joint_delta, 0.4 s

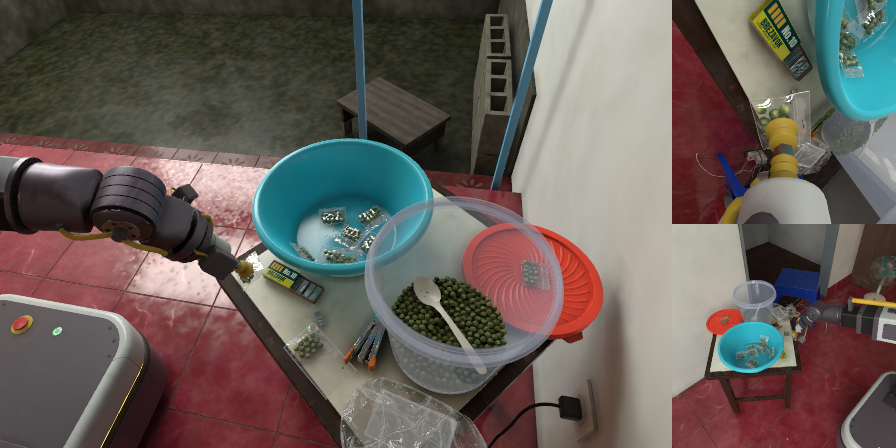R joints 76 76 33 41 7 -48 54, 222 -606 114, 20 -44 -88, 69 -57 44, 0. Torso joints 414. Camera -79 -844 615, 62 20 -76, 22 -97 -8

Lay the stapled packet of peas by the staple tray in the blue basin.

R447546516515466454664500
